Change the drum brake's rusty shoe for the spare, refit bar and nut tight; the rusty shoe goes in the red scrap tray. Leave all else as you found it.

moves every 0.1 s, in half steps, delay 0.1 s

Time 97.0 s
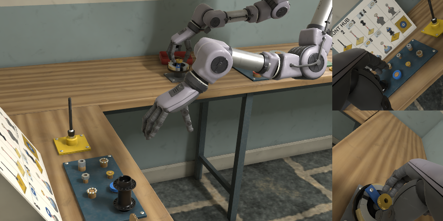C525 R518666728500600501406501465034t515522625i523571625m505571625r489540566l473537559e618606756 L507643519500600500597500523096t515512623i526395624m505394625r484394622l460398603e602607561

R498498502498392498500
R498498502498392498500
R498498500498390498500
R498498500498388498500
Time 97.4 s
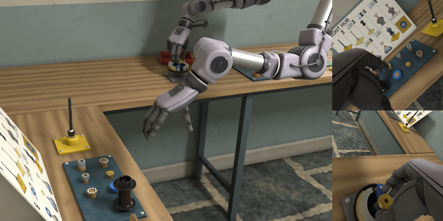C525 R518666729499600502466501406034t515522625i523571625m505571625r489540566l473537559e599598767 L507643519500600500597500524096t515512623i526395624m505394625r484394622l460398603e602607561

R498498498498388496500
R498498498498390496500
R498498498500396496500
R500496500500434496500
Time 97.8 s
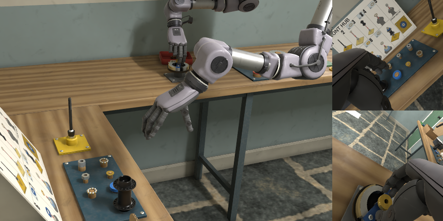C525 R518666729499600500534501406034t515522625i523571625m505571625r489540566l473537559e586605757 L507643519500600500597500524096t515512623i526395624m505394625r484394622l460398603e602607561

hold
hold
R500500502
Rt500503500i500499500m500499500
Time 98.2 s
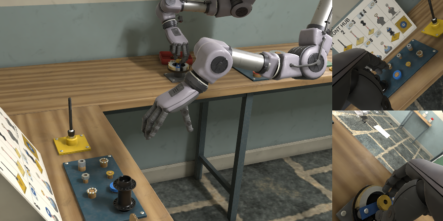C525 R518666729500600500559500419034t515522625i523571625m505571625r489540566l473537559e579607749 L507643519500600500597500523096t515512623i526395624m505394625r484394622l460398603e602607561

Rt500506500i500496500m500495500
hold
Rt500505500i500496500m500495500
Rt500500499i500496500m500495500
